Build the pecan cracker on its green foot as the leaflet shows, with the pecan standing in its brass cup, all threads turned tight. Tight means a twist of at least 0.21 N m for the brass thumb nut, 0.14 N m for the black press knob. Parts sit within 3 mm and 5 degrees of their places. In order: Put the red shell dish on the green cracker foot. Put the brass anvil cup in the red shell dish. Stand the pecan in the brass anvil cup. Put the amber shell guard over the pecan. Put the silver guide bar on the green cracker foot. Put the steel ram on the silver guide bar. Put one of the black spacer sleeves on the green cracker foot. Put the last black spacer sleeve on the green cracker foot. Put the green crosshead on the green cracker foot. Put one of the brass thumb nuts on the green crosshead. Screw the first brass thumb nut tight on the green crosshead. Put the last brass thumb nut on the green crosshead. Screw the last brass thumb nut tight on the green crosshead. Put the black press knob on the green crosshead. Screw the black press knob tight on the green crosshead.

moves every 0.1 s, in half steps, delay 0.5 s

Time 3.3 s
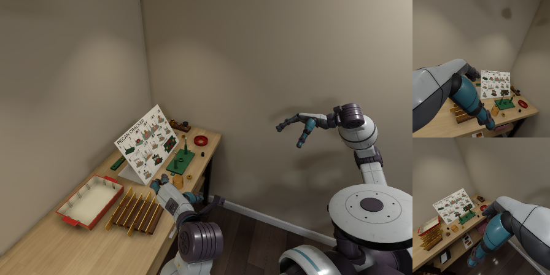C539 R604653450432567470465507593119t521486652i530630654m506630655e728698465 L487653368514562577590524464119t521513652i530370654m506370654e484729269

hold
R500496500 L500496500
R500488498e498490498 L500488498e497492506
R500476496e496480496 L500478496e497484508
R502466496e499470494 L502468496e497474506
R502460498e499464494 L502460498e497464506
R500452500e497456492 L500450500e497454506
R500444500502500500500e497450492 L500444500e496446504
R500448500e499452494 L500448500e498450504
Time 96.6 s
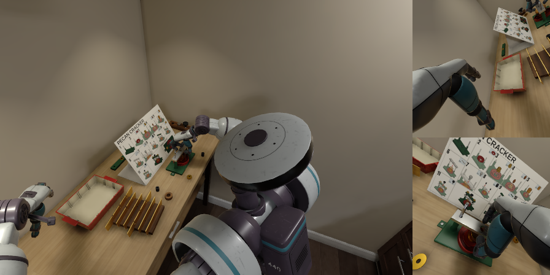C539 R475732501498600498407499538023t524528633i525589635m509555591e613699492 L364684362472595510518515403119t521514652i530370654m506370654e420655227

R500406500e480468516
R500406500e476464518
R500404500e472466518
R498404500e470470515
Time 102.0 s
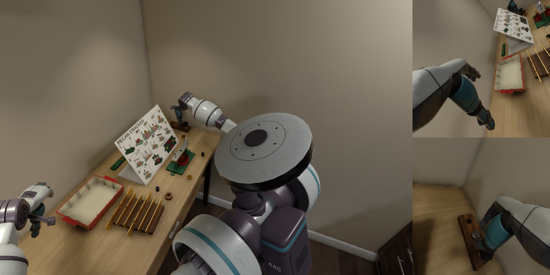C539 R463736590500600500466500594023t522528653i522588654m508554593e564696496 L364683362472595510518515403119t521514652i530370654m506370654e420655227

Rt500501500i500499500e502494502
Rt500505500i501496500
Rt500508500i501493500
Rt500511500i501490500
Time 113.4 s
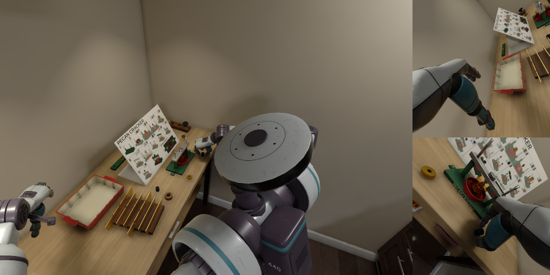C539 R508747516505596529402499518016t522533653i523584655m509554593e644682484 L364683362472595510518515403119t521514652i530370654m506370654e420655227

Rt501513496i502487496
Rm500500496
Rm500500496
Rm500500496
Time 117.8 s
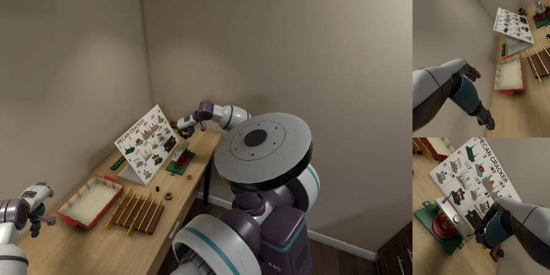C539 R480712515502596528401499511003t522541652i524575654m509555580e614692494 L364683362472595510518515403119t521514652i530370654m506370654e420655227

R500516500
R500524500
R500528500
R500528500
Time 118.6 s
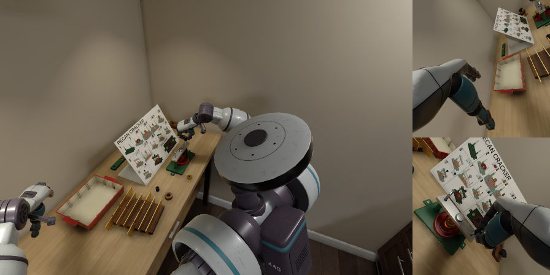C539 R480716515502596528401499511003t522541652i524575654m509555580e614694494 L364683362472595510518515403119t521514652i530370654m506370654e420655227

hold
hold
Rt501505499i501494499
Rt499500500i500499500
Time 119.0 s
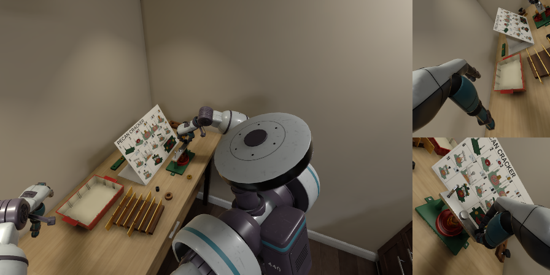C539 R481721515502596528401499511003t521541652i524575654m509555580e615695493 L364683362472595510518515403119t521514652i530370654m506370654e420655227

Rt500499500i500501500
hold
Rt500499500i500501500
Ri500501500
Rt500496500i499504500
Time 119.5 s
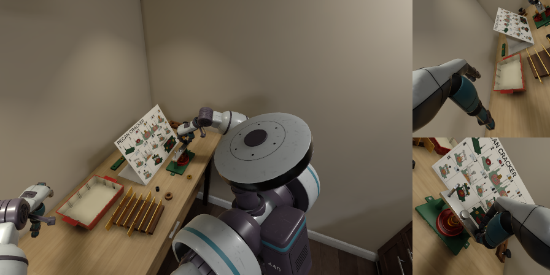C539 R480722515502596528401499511004t521541652i524575655m509555580e615695493 L364683362472595510518515403119t521514652i530370654m506370654e420655227

hold
Rm500500502
Rt501498500i500502500
Rt501498500i500502500m500499508
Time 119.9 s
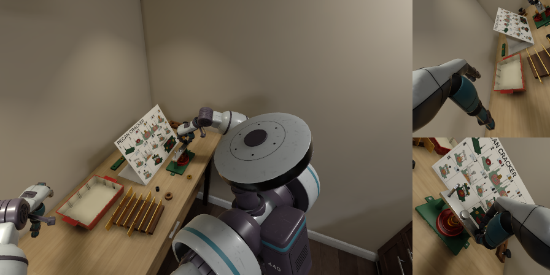C539 R480722515502596528401499511006t521539653i524577655m509555580e615695493 L364684362472595510518515403119t521514652i530370654m506370654e420655227

Rm500499506
hold
Rt500499501i500501500m500500503
Rm500500504
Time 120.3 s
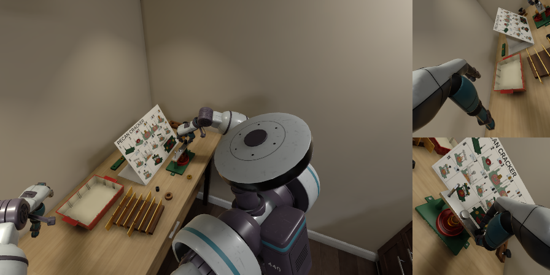C539 R480722515502596528401499511012t521536653i523581655m509555580e615695493 L364683362472595510518515403119t521514652i530370654m506370654e420655227

Rm499500505
Rm499501506
R500492500m499501506
R500474500m500502507
R495446493m500501503
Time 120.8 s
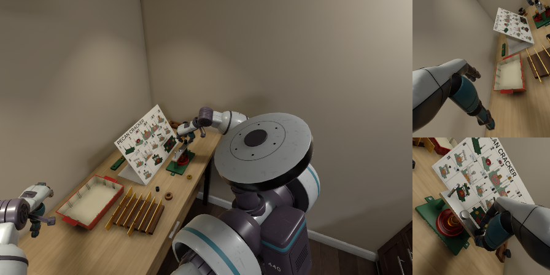C539 R480722515502596528401499511014t522533653i523583655m509554587e615695493 L364683362472595510518515403119t521514652i530370654m506370654e420655227

R490420481m500500499e474476516
R480420458500502502500t500499500
R470440433
R462466414498502504500m500500499
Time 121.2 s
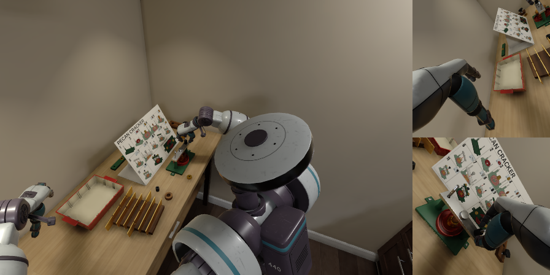C539 R481720515502596528401499511015t521533653i523583655m508554593e615695493 L364684362472595510518515403119t521514652i530370654m506370654e420655227

R456484408497502506500
R457498404497502506500
R457506404500502504500
R457512404500502502500e428526497
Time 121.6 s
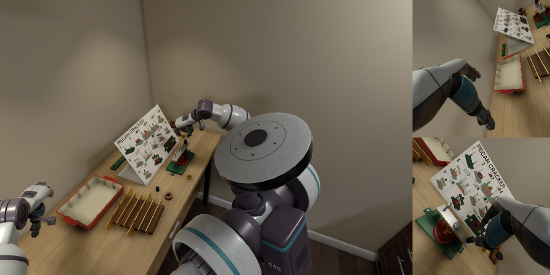C539 R478707511502596528401498511015t521533654i523583655m508555594e610691496 L364683362472595509518515403119t521514652i530370654m506370654e420655227

R455516403500502500500e418524496
R455520403500504496500e406526491
R455528405501504494500
R456536410503504494500
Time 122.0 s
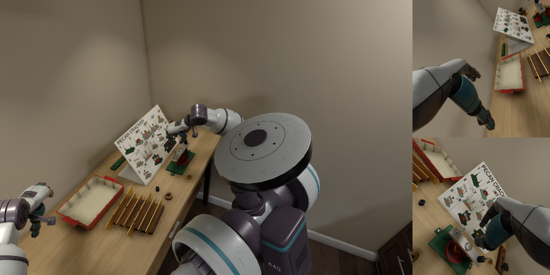C539 R469702491499596527401495513016t521532654i523583655m508555593e598696497 L364684362472595509518515403119t521514652i530370654m506370654e420656227

R460550414503504492500
R465562422
R470576433
R479586450e482542474
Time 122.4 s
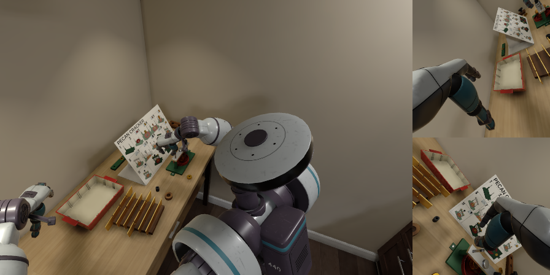C539 R460706470500596527401495515016t521532654i523583655m508555593e580702496 L364684362472595509518515403119t521514652i530370654m506370654e420656227

R487588467500500500500e502538478
R494578483
R497554492
R500532498
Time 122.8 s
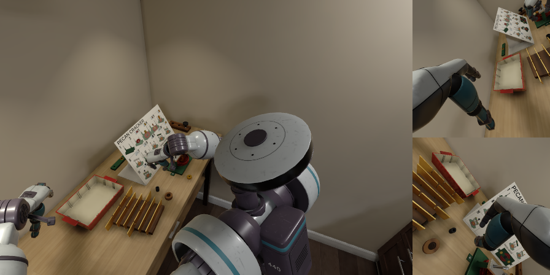C539 R450718450505596528402500518016t521532654i523583655m508555593e561710490 L364684362472595509518515403119t521514652i530370654m506370654e420656227

hold
hold
hold
R500500500
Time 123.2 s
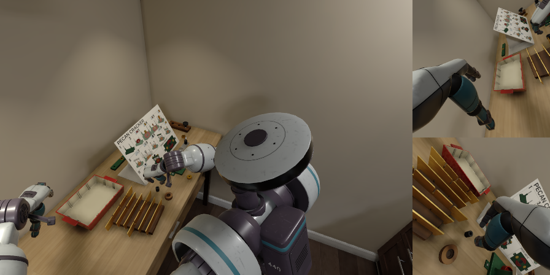C539 R447736443506596529402500518016t521532654i523583655m508555593e560718485 L364683362472595509518515403119t521514652i530370654m506370654e420655227

R500504500
R498520500
R498536500
R500540500
R500536500
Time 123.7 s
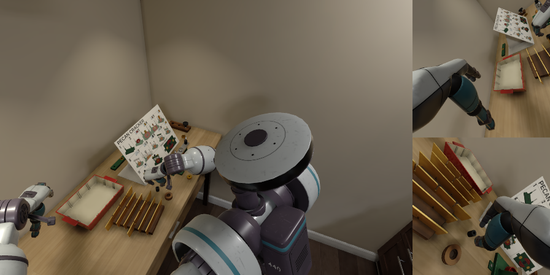C539 R447738443505596529402500518016t521532654i523583655m508555593e562720484 L364683362472595510518515403119t521514652i530370654m506370654e420655227

R500522500
hold
hold
Rt500503500i500499500
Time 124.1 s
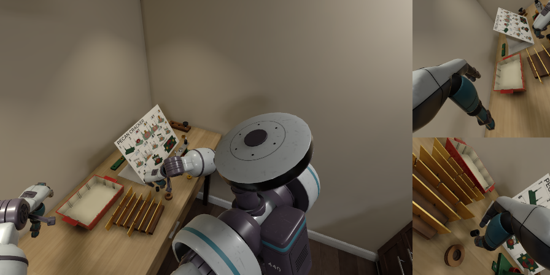C539 R447744443505596528402500518016t521532654i523583655m508555593e563722483 L364684362472595510518515403119t521514652i530370654m506370654e420655227

Rt500506500i500496500
Rt500509500i500493501
Rt500506500i501490501
Rt500505500i501495500
Rt500501499i501497499
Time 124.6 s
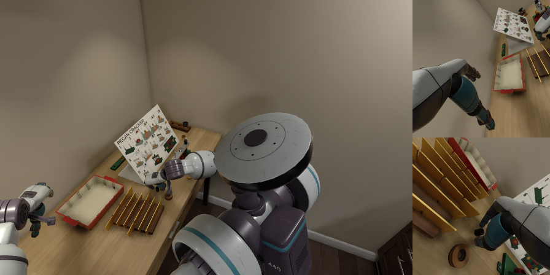C539 R447747443505596529402500518016t521532654i523583655m508555593e565724482 L364683362472595510518515403119t521514652i530370654m506370654e420655227

Rt501507498i501493498m500500498
Rt501512496i501488496m500499496
Rt501515495i502485495
Rm500500496
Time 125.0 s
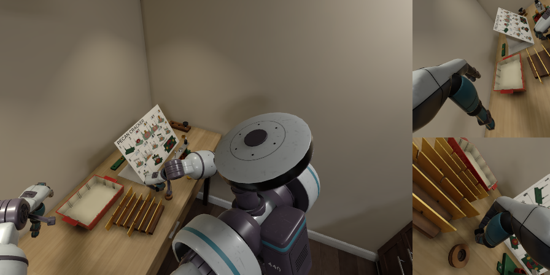C539 R447747443505596529402500518006t521539654i524577656m508555593e565724482 L364683362472595510518515403119t521514652i530370654m506370654e420655227

Rt501514496i502485495m500500496
Rm500500496
Rm500500496
R500496502
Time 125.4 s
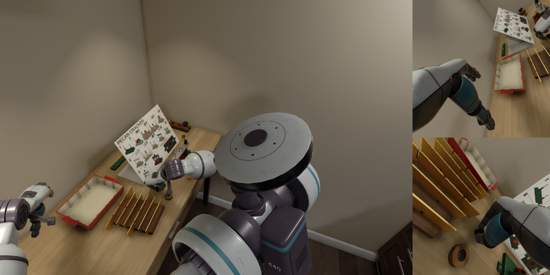C539 R447747443505596529402500518003t522541653i524575655m508554590e565724482 L364684362472595510518515403119t521514652i530370654m506370654e420655227

R504478504m500500496
R507456513500498500500e496474518
R515438532500494500500m500500496e513458531
R526428549498488500500e537448538
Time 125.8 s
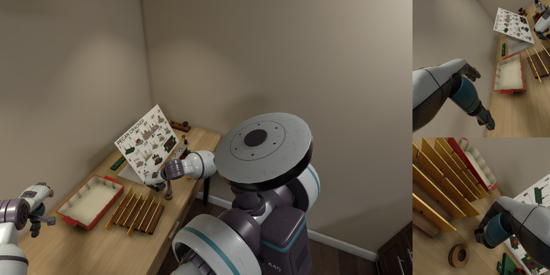C539 R447747443505596529402500518003t522541653i524575655m508554586e565724482 L364683362472595510518515403119t521514652i530370654m506370654e420655227

R534426561498484500500m500501498
R540428570500482500500
R541428574500482500500
R539426574498482500500
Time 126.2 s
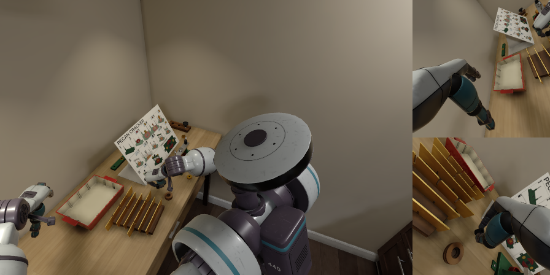C539 R448741445505596529401500517003t522541653i524575655m508554582e564722483 L364684362472595510518515403119t521514652i530370654m506370654e420655227

R538426572498484500500
R538430572500484500500
R536440566500482498500
R531450557500482500500
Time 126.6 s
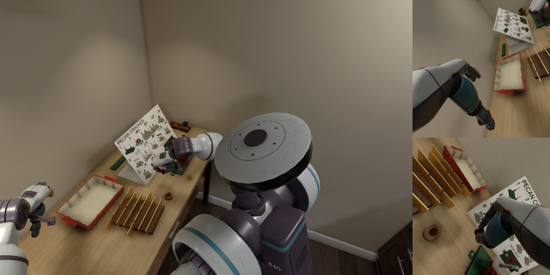C539 R455725459501596529400499505003t522541653i524575655m508555579e575710491 L364683362472595510518515403119t521514652i530370654m506370654e420655227

R524478544498490500500
R517502532
R508508517
hold
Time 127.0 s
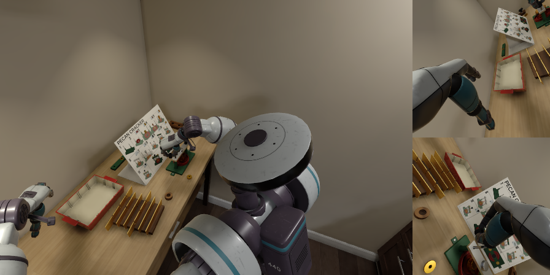C539 R464709474497596529400499492003t522541653i524575655m508555579e590698497 L364684362472595510518515403119t521514652i530370654m506370654e421655227

hold
R498500500
hold
R498504500
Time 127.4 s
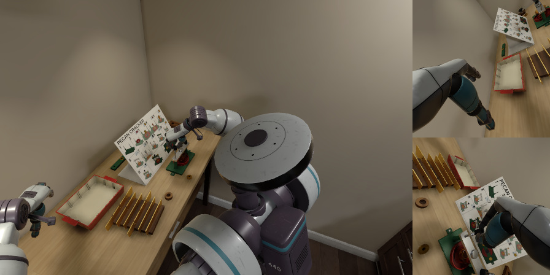C539 R468706483495596528401499485003t522541653i524575655m508555579e599692498 L364683362472595510518515403119t521514652i530370654m506370654e420655227

R498508500
R498510500502500500500
R498508500
R498508500
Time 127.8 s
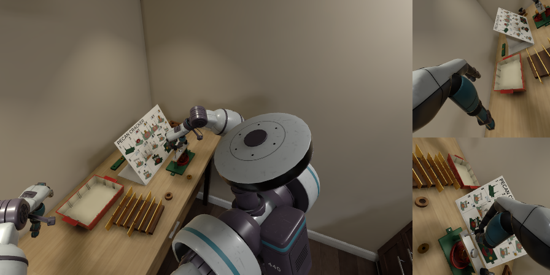C539 R468706483495596528401500485003t522541653i524575655m508555579e600692498 L364683362472595510518515403119t521514652i530370654m506370654e420655227

R500506500
R500508500
R500508500
R500510500e506496501
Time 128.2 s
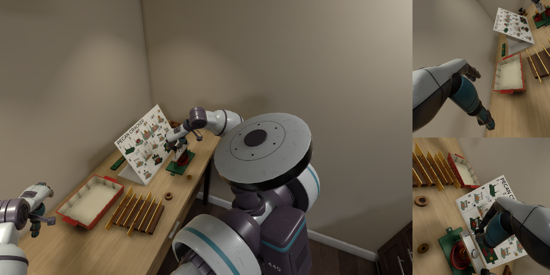C539 R468707483496596529401500485003t522541653i524575655m508555579e600693497 L364683362472595510518515403119t521514652i530370654m506370654e420655227

R500510500
R500510500
R500512498
R500512500
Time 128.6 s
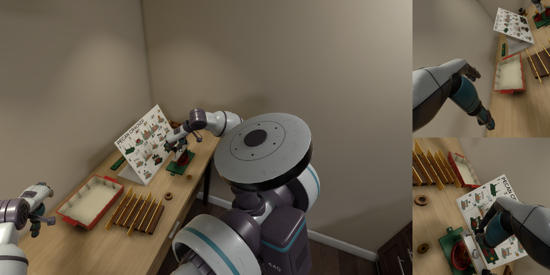C539 R468709483495596529401500485003t522541653i524575655m508555579e600694497 L364683362472595510518515403119t521514652i530370654m506370654e420655227

R500510500
R500506500
hold
hold
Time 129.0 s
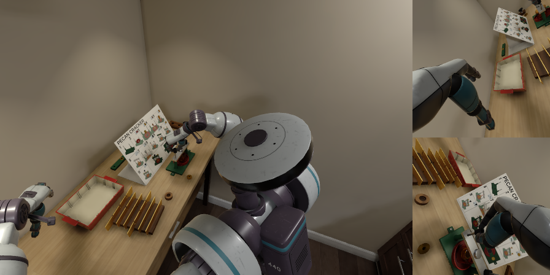C539 R468711483495596529401500485003t522541653i524575655m508555579e601694497 L364683362472595510518515403119t521514652i530370654m506370654e420655227

R500508500
R500518500
R500526500
R500528500
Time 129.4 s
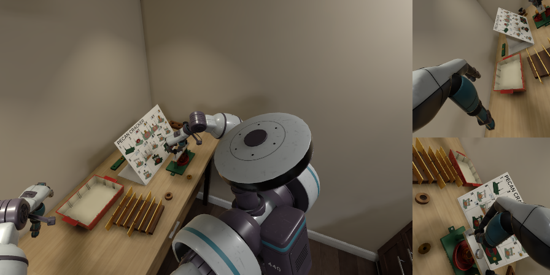C539 R468713483495596529401500485003t522541653i524575655m508555579e601694497 L364683362472595510518515403119t521514652i530370654m506370654e420655227

R500526500
R500522500
R500516500
R500512500
hold
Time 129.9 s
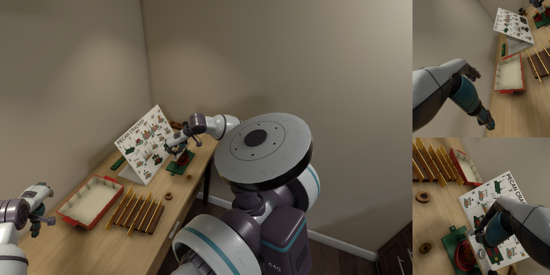C539 R468716483495596529401500485003t522541653i524575655m508555579e602696496 L364683362472595510518515403119t521514652i530370654m506370654e420655227

hold
hold
Rt501507498i501493498
Rt499500500i500499500
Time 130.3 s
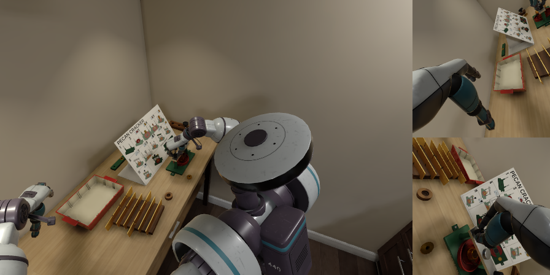C539 R468721483495596529401500485004t522541653i524575655m508555579e603697495 L364683362472595510518515403119t521514652i530370654m506370654e420655227

Rt500499500i500501500
hold
Rt500499500i500501500
hold
Rt500495500i499505500m500500501
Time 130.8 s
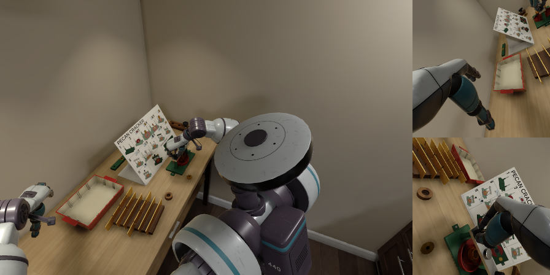C539 R468722483495596529401500485004t522541653i524575655m508555579e603698495 L364683362472595510518515403119t521514652i530370654m506370654e420655227

Rt500494500i499505499m500499506
Rt500496500m500499505
Rt500499500m500499509
hold
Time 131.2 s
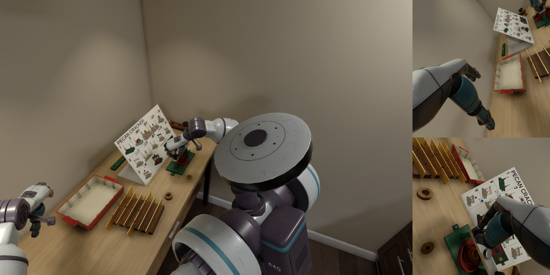C539 R468722483495596529401500485007t522539653i524577655m508555579e603698495 L364683362472595510518515403119t521514652i530370654m506370654e420655227

Rm500500506
hold
Rm500501504
Rm500501504
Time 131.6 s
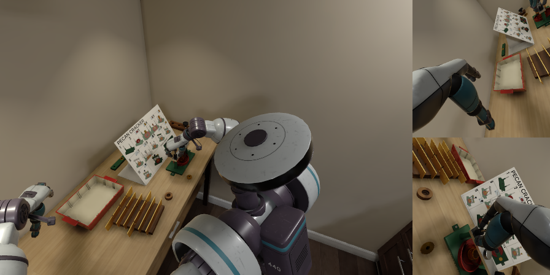C539 R468722483495596529401500485014t521534653i523582654m509554584e603698495 L364683362472595510518515403119t521514652i530370654m506370654e420655227

Rm500501505 Lm500501500
Rm500501505 Li497500500m500518500
Li494500500m501557481
Li493500499m502567457
Rm499502504 Li495500499m502552443
Lm502521458
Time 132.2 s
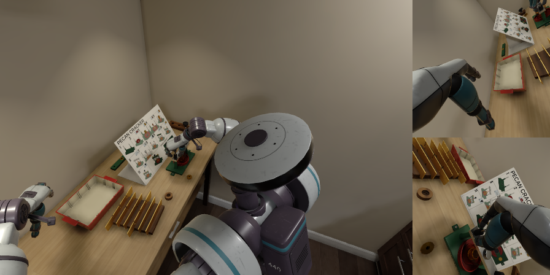C539 R468722483495596529401499485014t521534653i523583654m509554591e603698495 L364683362472595510518515403119t521514652i530370654m506370654e420655227

hold
Lm500501493
hold
R498498502 L499500508500498498500t500497501i499511502
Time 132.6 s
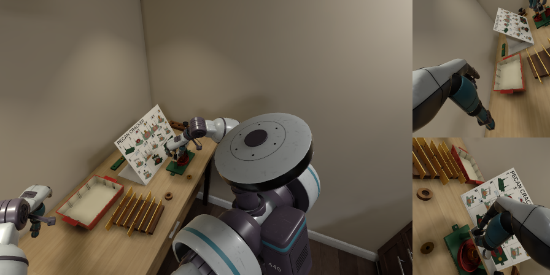C539 R468721483495596529401499485013t521534653i523582654m509554592e603698495 L364683362472595510518515403096t521514652i524371653m506424636e420655227

R498480502 L498500520500492496500t500493501i499514502
R499460506m501500500 L497502530501486494500t500490501i500515501
R506436525m500499498 L498500540501484494500t500489500i500512500
R514428547 L502498544499482494500t500490500i500511500
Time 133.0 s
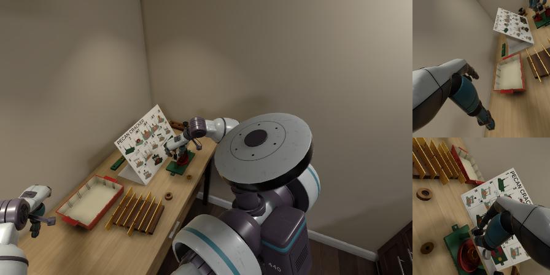C539 R468721483495596529401499485014t521534653i523583654m508555593e603698495 L364683362472595510518515403085t521514652i522371653m508445594e420655227

R521442572500504502500m500499498 L504496547499480494500t500490500i500511500
R524462591499510506500 L504496549501480494500t500490500i500511500
R527476599499516512500 L502500548501482494500t500489500i500511500
R529482599499522514500e555478493 L500500546499482492500t499488500i500511500
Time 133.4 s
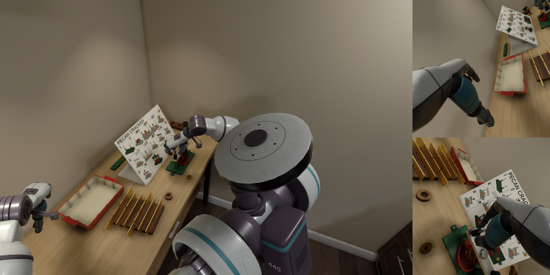C539 R468717483495596529401500485014t521534653i523582654m508555596e602696496 L364684365474596509524515404071t522507653i521385654m508445593e416670233

R529486599501520512500e549478492 L500498546499480492500t500488500i500505500
R527488601501516510500 L502498546501480494500t500489500i500504500
R527490601501516510500 L502498546501482494500t500490500i500503500
R527492599501516510500 L502500544501482494500t500498500i500506500
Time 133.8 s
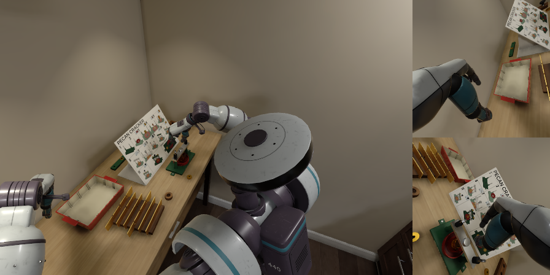C539 R472704497494596529401498489014t521534653i523582654m508554594e607689497 L364683375478597506538514408052t522494653i522399654m508445593e408683248

R527490599501514508500 L500498544501482494500t500502500i500499500e482508561
R527490599501514508500 L500500544501482494500t501500500i500501500e481494554
R527488601503516510500 L500500544501480492500t500498500i500502500e483494555
R529492599503516510500 L502500544501480492500t501487498i502513498m500500498
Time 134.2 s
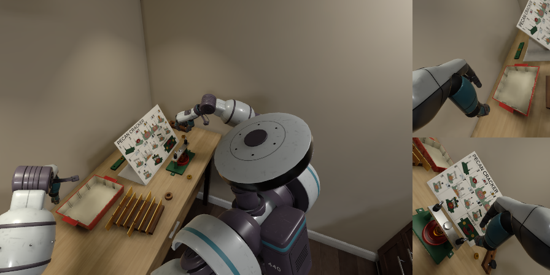C539 R478701519490595529401489503014t521534653i523582654m509554593e617685496 L365683385484599503551511415033t521480653i522407654m508446592e403689264

R527488599501514510500 L502498546501482494500t500498500i500501500m500500501
R525492595501514508500 L500500544499482494500t499499500i499497500m500500501
R519494578501512506500 L500500544499482494500t499503501
R515494556504508504500 L500500542501482494500
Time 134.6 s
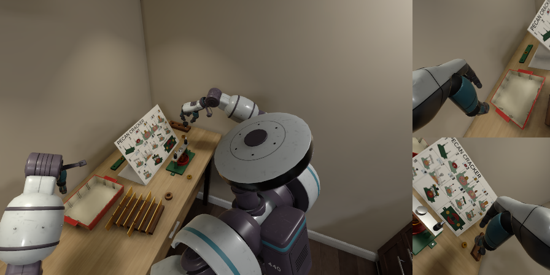C539 R484698541487594530403482514014t521534653i523582654m509554593e621684495 L365683395489599501563508423030t522478653i522409655m508446592e399691277

R509494533504506502500 L501500534501486494500
R505496514502504502500e502494500 L500498522500490496500
hold
R500498500 L500500502
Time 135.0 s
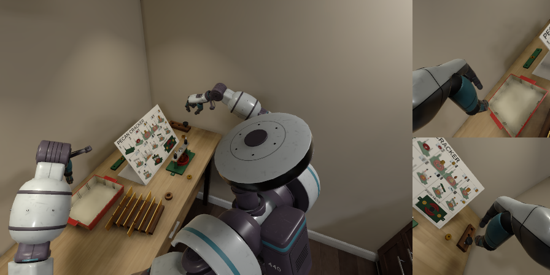C539 R490696563484593532406476525014t521534653i523582654m509554593e621683495 L366683405495600500574504433022t522472653i523413654m508446593e396691290

hold
hold
hold
L499504506502500500500
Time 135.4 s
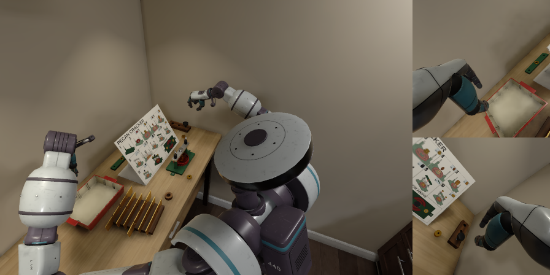C539 R492695571483593533408473529014t521534653i523582654m509554593e620683495 L366683412500600500581500441025t521473653i522411654m508446593e395691301

L498512520506498499500e498500498
L499522536512496497500e498498498
L497530552516496496500e500500500
L498540566523494494500e502502502
L499550576527492492500e502502500
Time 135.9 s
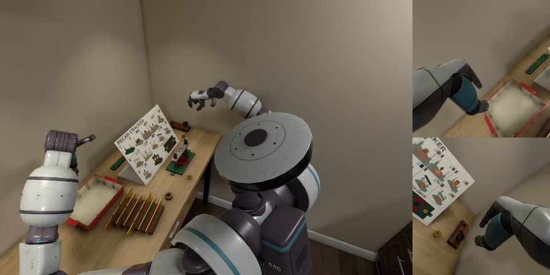C539 R492695572483593534408473529014t521534653i523582654m509554593e620683495 L366683412500600500581500441025t521473653i522411654m508446593e395691301

L500558582529492491500e500504500
L504562585533492487500e500504498
L506568583536492485500e502506496
L509566579536492483500e502504496
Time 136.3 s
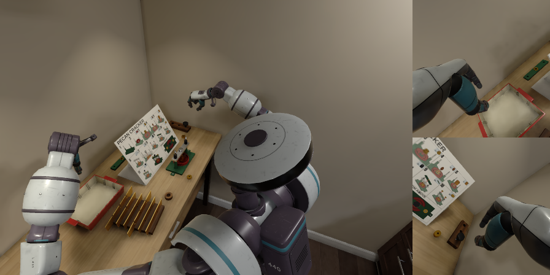C539 R492695571483593534408473529014t521534653i523582654m509554593e620683495 L366687420502600508582503443025t521473653i522411654m508446593e395691301

L514568570534494481500e502506496
L515566560532494481500e502506496
L515560552530494481500e502506496
L514556541528496480500e502506496
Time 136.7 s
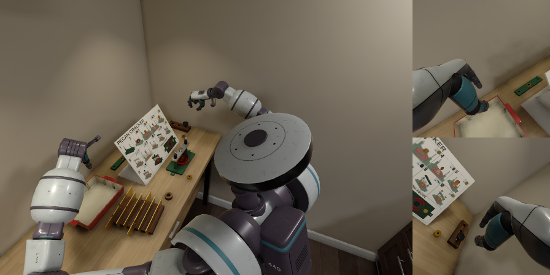C539 R492695571483593534408473529014t521534653i523582654m509554593e620683495 L366699439509596528586507450025t521473653i522411654m508446593e395692302

L515548532524498482500e502506496
L512538521519498486500e500504496
L509528513513498489500e500502496
L505516507507500493500e500502498
